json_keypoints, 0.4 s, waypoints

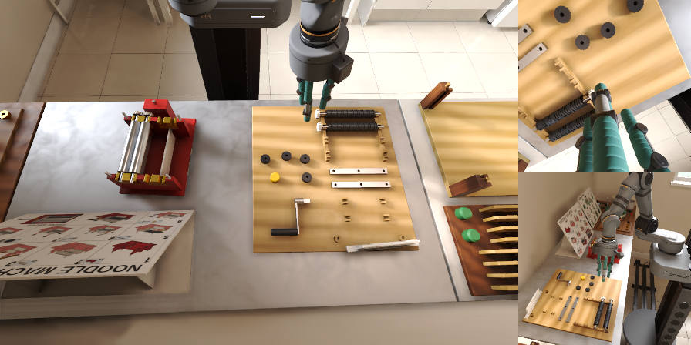R 396 230 142, 0 15 -99, 12 -98 -15, 43. Base. Camera 764 80 632, -37 3 -93, 3 100 2
{"arm": {"points": [395.1, 211.8, 260.7, 391.6, 261.1, 146.9, 399.5, 199.0, 137.4]}, "base": [0.0, 0.0, 0.000]}

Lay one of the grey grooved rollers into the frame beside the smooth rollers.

{"arm": {"points": [377.1, 358.0, 240.7, 362.4, 388.3, 121.2, 390.5, 331.5, 120.2]}, "base": [0.0, -0.1, 0.000]}
